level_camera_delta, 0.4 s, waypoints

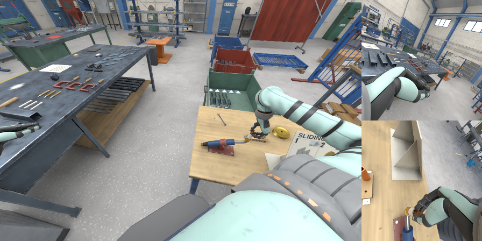R 367 477 376, -16 93 34, 40 37 -84, 8, tips 13 27 104, 20 46 105, 5 49 106. L -477 302 259, 50 31 81, 85 0 -53, 0, tips 12 -34 104, 20 -40 105, 5 -41 105. Base. Head -29 46. Camera 683, 0 72 69, 100 0 0

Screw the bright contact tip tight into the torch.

R499500501501601500492t501512496i499495498m499493497 L500500500500500501500t500496499i500500500m500501499 B500500500 E500499
